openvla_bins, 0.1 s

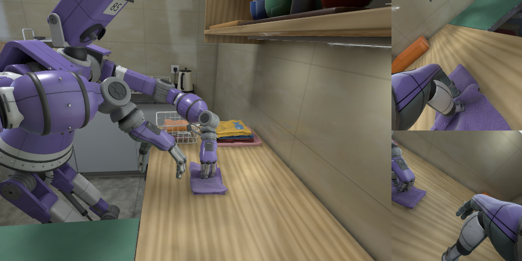R -93 101 596, -4 92 38, 100 4 2, 83, tips 15 -2 125, 21 96 126, 4 96 126, -13 96 122. L 34 177 899, -4 92 38, -1 -38 92, 4, tips 16 -31 125, 22 -51 126, 8 -50 125, -13 -47 122. Base. Camera 528, 4 -92 -38

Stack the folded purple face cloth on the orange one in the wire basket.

128 128 128 128 128 128 220 128 128 128 128 128 128 128 128 128 128 128 128 128 124 126 128 128 128 0 128 128 128 128 128 128 128 128 128 128 128 128 128 128 128
